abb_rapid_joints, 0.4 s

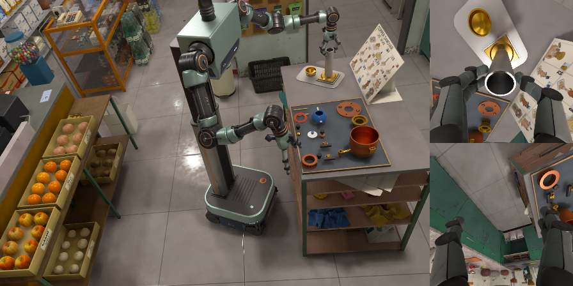R joints 14 28 110 29 -104 -81, 521 -350 1143, 29 0 -96, 0 100 0, 126, tips 0 -75 146, 12 74 147, -12 74 147. L joints 26 45 60 40 -93 -160, 485 590 1058, -1 -2 -100, 75 66 -2, 45, tips 0 31 146, 12 -30 147, -12 -31 147. Torso joints 945. Base. Camera 809 -1277 2268, -41 58 -70, 89 40 -19
T_ROB_R: MoveAbsJ [14.1,27.7,109.6,28.7,-104.2,-80.7], vmax, fine, tool0;
T_ROB_R: g_MoveTo 126.1;
T_ROB_R: Set_thumb [0.0,-74.9,145.6];
T_ROB_R: Set_index [11.5,73.7,146.7];
T_ROB_R: Set_middle [-11.5,73.7,146.7];
T_ROB_L: MoveAbsJ [25.5,44.7,59.7,40.2,-93.4,-159.7], vmax, fine, tool0;
T_ROB_L: g_MoveTo 44.9;
T_ROB_L: Set_thumb [0.0,31.5,145.7];
T_ROB_L: Set_index [11.5,-30.1,146.5];
T_ROB_L: Set_middle [-11.5,-31.0,146.7];
Set_torso [945.0];
Set_base [0.0,0.0,0.0];

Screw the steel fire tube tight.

T_ROB_R: MoveAbsJ [14.1,27.6,109.6,28.6,-104.2,-80.8], vmax, fine, tool0;
T_ROB_R: Set_index [11.5,73.6,146.8];
T_ROB_R: Set_middle [-11.5,73.6,146.8];
T_ROB_L: MoveAbsJ [24.3,45.2,61.2,41.1,-92.9,-116.8], vmax, fine, tool0;
T_ROB_L: g_MoveTo 55.3;
T_ROB_L: Set_thumb [0.0,37.1,145.7];
T_ROB_L: Set_index [11.5,-35.6,146.5];
T_ROB_L: Set_middle [-11.5,-35.2,146.7];
Set_base [-0.1,0.1,0.0];
